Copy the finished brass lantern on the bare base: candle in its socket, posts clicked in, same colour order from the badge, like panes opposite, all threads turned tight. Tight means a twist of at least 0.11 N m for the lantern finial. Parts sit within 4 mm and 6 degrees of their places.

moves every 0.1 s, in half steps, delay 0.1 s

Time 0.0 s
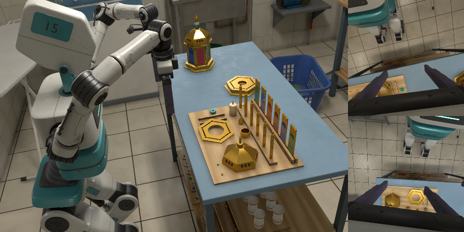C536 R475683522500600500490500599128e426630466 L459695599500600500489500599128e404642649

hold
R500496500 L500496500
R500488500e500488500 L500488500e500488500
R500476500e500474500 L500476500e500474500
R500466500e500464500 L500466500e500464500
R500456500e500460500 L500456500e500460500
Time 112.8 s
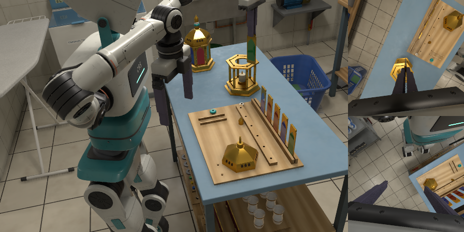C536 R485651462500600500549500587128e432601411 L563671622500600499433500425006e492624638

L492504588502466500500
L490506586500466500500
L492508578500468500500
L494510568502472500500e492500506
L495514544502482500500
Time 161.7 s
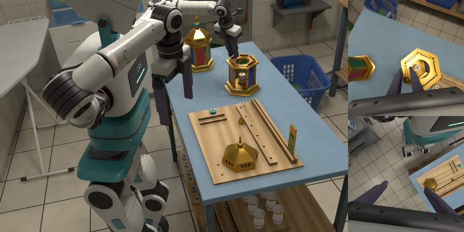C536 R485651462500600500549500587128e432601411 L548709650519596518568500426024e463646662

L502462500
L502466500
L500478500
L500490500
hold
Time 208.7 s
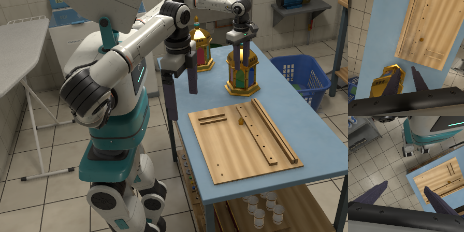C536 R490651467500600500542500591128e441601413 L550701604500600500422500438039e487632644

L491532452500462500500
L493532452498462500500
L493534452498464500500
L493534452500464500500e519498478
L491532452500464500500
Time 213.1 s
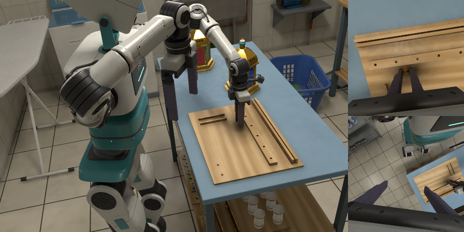C536 R490651467500600500542500591128e441601413 L543744565500600500519500402023e505644621

L507448536500474500500
L507442550500468500500
L509440558500464500500
L511440560500464502500
L511440562500464502500e469472535
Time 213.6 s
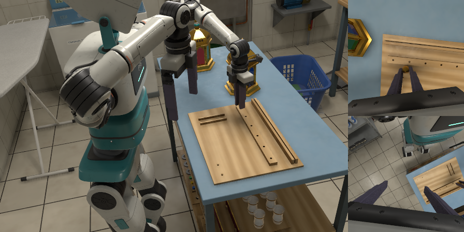C536 R490651467500600500542500591128e441601413 L545729577500600499546499411023e499637630

L511440562500462500500
L511442562502462500500
L511442562502464500500
L511440562500464500500
L511440562500464502500
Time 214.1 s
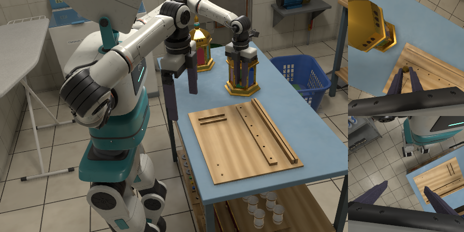C536 R490651467500600500542500591128e441601413 L548714592500600500572499430023e491631640

L511442562502464502500
L511442562502464500500
L511442562500464500500
L511442562500462500500
L511442560502462500500e486478502
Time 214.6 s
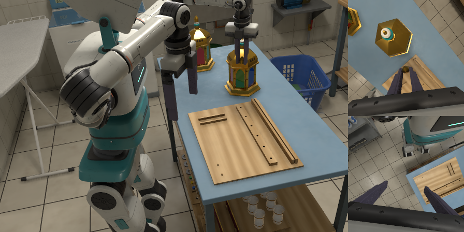C536 R490651467500600500542500591128e441601413 L551696612500600499593500463023e484628645

L511440560502464500500
L511440562502464500500
L510442564500464500500
L511446562500464500500
L511464560502466500500
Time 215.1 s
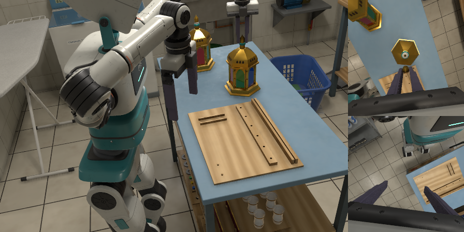C536 R490651467500600500542500591128e441601413 L554679629500600499600500498023e481623645

L511486554502470500500
L507508534500480500500
L502520512500490500500
L500514502
L500504500
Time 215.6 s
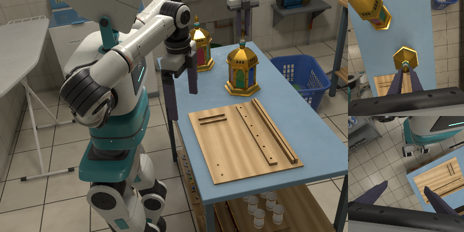C536 R490651467500600500542500591128e441601413 L556679638500600499598500519023e482623644

hold
hold
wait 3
L498508500502500500500
L498516500
L500522502
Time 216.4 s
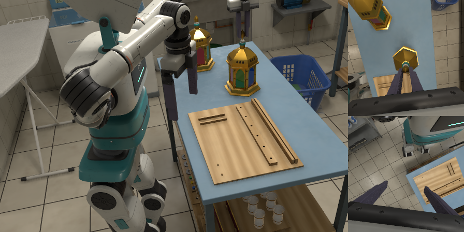C536 R490651467500600500542500591128e441601413 L556680638500600500598500518023e482624645

L500524500500500502500
L500516500
hold
hold
hold
L496510500500542500500
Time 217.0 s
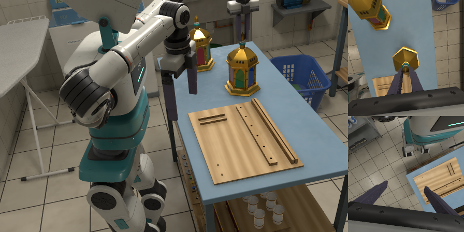C536 R490651467500600500542500591128e441601413 L556682638500600500598500518023e482625645

L494510500500584500500
L494510502500600502500e496502504
L494510502500602502500
L494510502500600502500
L494510504498600502500
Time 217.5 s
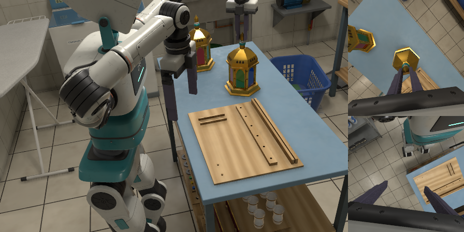C536 R490651467500600500542500591128e441601413 L555683639501600501587500451023e481626647

L496510504498602502500
L496510506500602502500
L498510506500602502500
L498510506500602502500e502500500
L500510506500602502500
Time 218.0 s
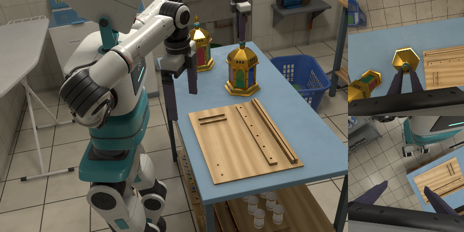C536 R490651467500600500542500591128e441601413 L554683640501600500510500400023e480628648

L500510506500600502500
L502510506500600502500
L502510504500602502500
L504510504502602502500
L504510504500602502500
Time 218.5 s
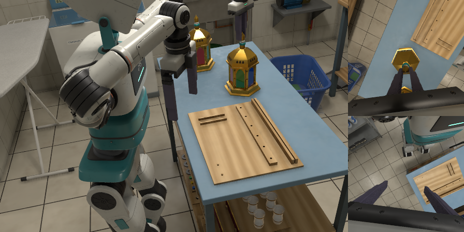C536 R490651467500600500542500591128e441601413 L555683641500600500424500435023e481629648

L504510502500602502500e504500496
L504510500500602502500
L504510500500602502500
L504508498500600502500
L504508498500600502500
